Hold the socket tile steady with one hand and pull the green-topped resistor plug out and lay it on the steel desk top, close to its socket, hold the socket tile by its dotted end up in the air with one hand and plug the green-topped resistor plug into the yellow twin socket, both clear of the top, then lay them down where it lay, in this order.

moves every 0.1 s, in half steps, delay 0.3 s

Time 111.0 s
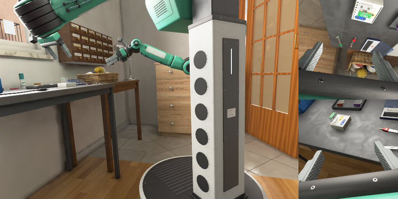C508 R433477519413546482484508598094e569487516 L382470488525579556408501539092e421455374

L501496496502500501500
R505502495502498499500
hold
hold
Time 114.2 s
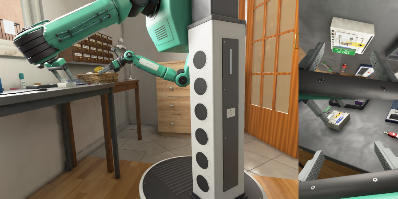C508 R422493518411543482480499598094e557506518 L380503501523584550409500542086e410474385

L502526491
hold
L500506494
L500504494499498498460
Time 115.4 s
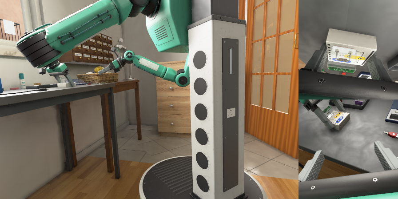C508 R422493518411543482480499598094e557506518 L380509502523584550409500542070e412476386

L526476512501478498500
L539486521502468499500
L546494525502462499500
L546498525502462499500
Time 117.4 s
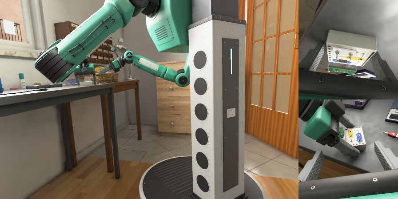C508 R422493518411543482480499598094e557506518 L403509517489584554402500480086e419489392

L514484459
L514488459
L507496471
hold
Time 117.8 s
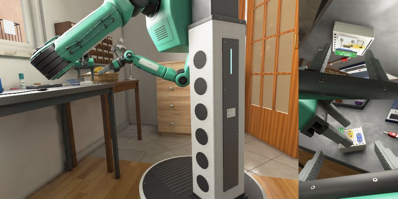C508 R422493518411543482480499598094e557506518 L404501513489584553402500480062e417486391

hold
hold
R482524494499500498497 L498512494501500498484
R465544493499500498494 L498518494503500497500
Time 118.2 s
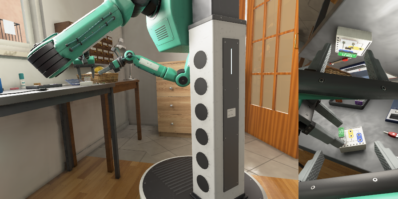C508 R423493518411543482480499598094e557506518 L406499510489584553402500479062e418485386

R459552492
R461550494500500500496e477476521
R467542492e478474527
R471532491499500498495e478470533
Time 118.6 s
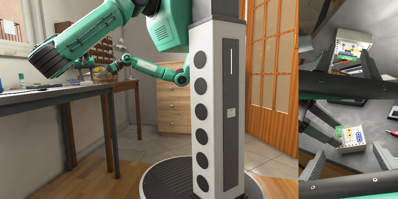C508 R417499517412543482480500598088e555505517 L406501510490584554402501480046e419486386

R475524490e478464541 L500504492
R478520489e480462543
R487514491e486470533
hold
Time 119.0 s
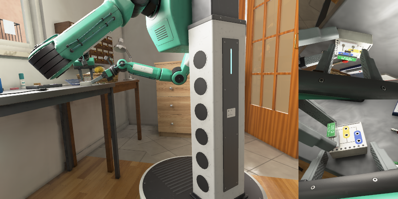C508 R410507517412543482480500598079e550502518 L406501510490583554402501480046e419486386

R500504492502498499500
R500504492502498499460
R502504493499498498460
R502504493499500498460
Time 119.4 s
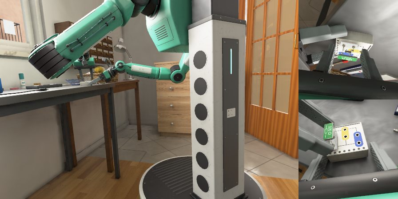C508 R407509516412543482480500598079e548499521 L406501510490583554402501480046e419486386

R500504494500500500490
R500504494502498499490
R502504493501498498490
hold
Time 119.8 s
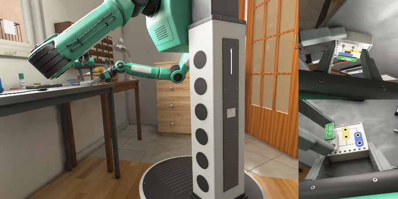C508 R407509516412543482480500598069e548499521 L406501510490583554402501480046e419486386

hold
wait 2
L498504492500500500460
L498504492500500500460
L498504492502500499460
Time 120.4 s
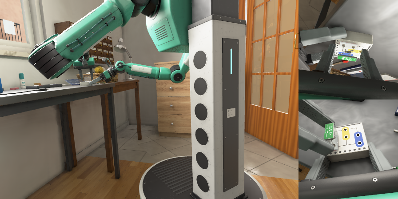C508 R407509516412543482480500598069e548499521 L406501510490583554402501480046e419486386

L496506493502500499490
L496506493499500498490
L497506495499498498490
hold
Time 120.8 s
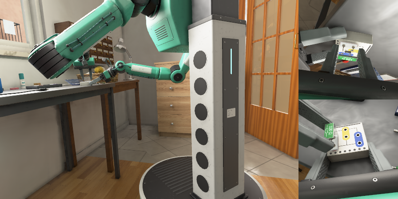C508 R407509516412543482480500598069e548499521 L406501510489583554402501480035e419486385

L498506492502500499500
hold
hold
hold
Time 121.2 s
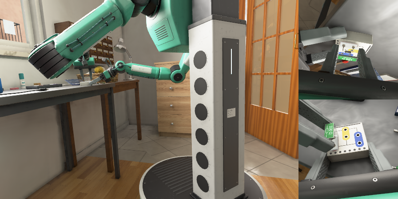C508 R407509516412543482480500598069e548499521 L406501510490584554402501480035e419486386

R500508494 L498498494
R500510494501500496500 L498490494e483516560
R502512493503500495500 L498484494
L498478492
L498476492
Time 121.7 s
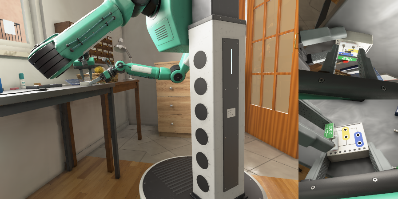C508 R407509516412543482480500598069e548499521 L406501510490583554402501480035e419486386

L498482492
R500508494501498498500 L498490492
R500506494499498498500 L498490492
R500504494
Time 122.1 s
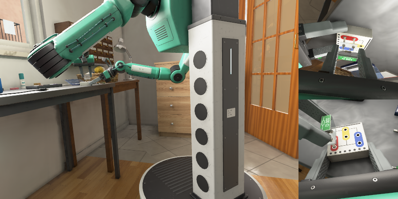C508 R407509516412543482480500598069e548499521 L406497510490583554402501480035e418485387

hold
hold
hold
R502504491 L498504492
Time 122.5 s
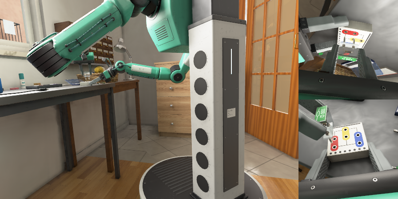C508 R407509516412543482480500598069e548499521 L406494510490583554402501480035e417484387

L497506490
L497506488
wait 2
L493502489502490485500
L486500487503480472500
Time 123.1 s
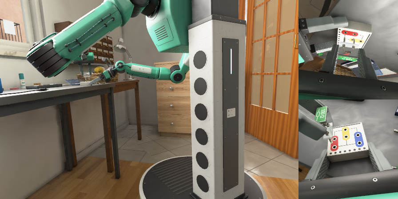C508 R407509516412543482480500598069e548499521 L406494510490583554402501480035e417484387

L486498487502478468500
L486498487502478468500
L486498487502478468500
L484498488502478468500
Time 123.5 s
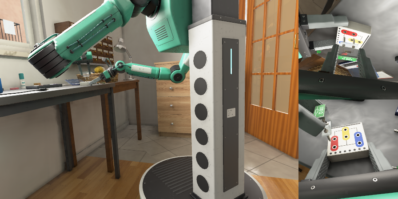C508 R407509516412543482480500598069e548499521 L405493509494584554404511473035e418486387

L486500487500478469500
L486502487499480467500
L486502487499480467500
L486504487498478468500
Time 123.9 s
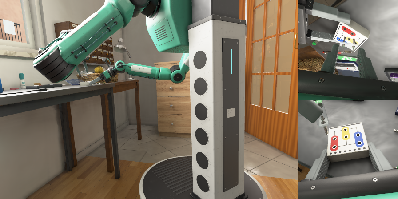C508 R407509516412543482480500598069e548499521 L402492507505583555415532458035e420489390

L489504489496478470500
L489504489496480470500
L489506489494480469500
L489508489493480467500
